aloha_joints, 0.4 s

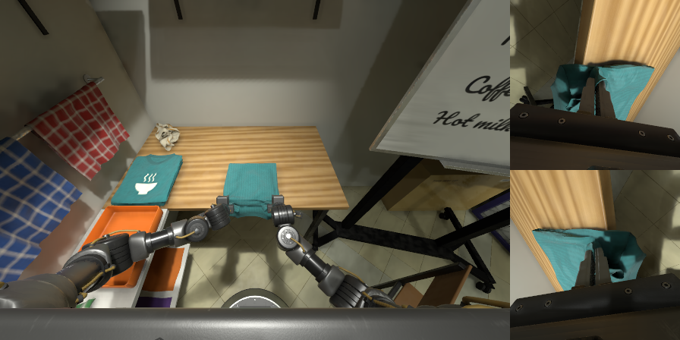R joints 10 4 -44 92 38 -60 -83, 545 -96 39, 67 1 -75, -75 -2 -67, 4. L joints 31 26 -76 97 13 -69 -24, 541 137 39, 67 2 -74, 74 2 67, 4. Torso joints 869. Base. Head 0 49. Camera 128 0 762, 66 0 -75, 0 -100 0
[0.542, 0.458, -1.326, 1.684, 0.226, -1.204, -0.413, 0.04, 0.182, 0.077, -0.773, 1.599, 0.655, -1.041, -1.455, 0.03, 0.869, 0.000, 0.000, 0.000, 0.000, 0.852]

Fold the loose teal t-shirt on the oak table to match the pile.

[0.541, 0.457, -1.323, 1.684, 0.223, -1.204, -0.414, 0.06, 0.183, 0.077, -0.767, 1.597, 0.647, -1.037, -1.452, 0.00, 0.869, 0.000, 0.000, 0.000, 0.000, 0.852]
